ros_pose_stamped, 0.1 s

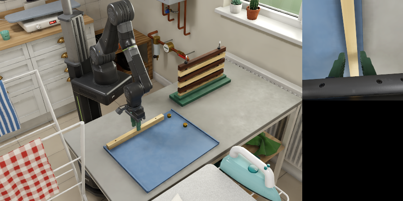R 456 -220 55, 0 0 -100, -96 28 0, 31. Base. Camera 1261 -1156 1146, -48 64 -60, 82 57 -4
pose: {position: {x: 0.4565, y: -0.2198, z: 0.0549}, orientation: {x: 0.600, y: -0.800, z: -0.001, w: 0.001}}
gripper: {position: 0.0308}
base: {forward: 0.0000, left: 0.0000, turn_left: 0.000}

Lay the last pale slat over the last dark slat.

pose: {position: {x: 0.4567, y: -0.2198, z: 0.0516}, orientation: {x: 0.600, y: -0.800, z: -0.001, w: 0.001}}
base: {forward: -0.0002, left: 0.0003, turn_left: 0.000}
